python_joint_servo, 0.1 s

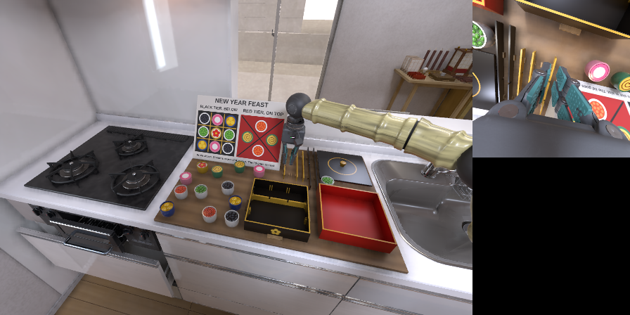R joints 95 33 83 86 95 86 -120, 846 -118 113, 0 0 -100, 13 99 0, 14. Torso joints 640. Base. Camera 136 10 651, 78 10 -61, 13 -99 0
arm.servo_j([1.659, 0.575, 1.451, 1.494, 1.651, 1.507, -2.094])
arm.gripper.move(0.014)
torso.move(0.640)
base.move(0.000, 0.000, 0.000)

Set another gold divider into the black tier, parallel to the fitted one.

arm.servo_j([1.655, 0.575, 1.448, 1.493, 1.646, 1.502, -2.131])
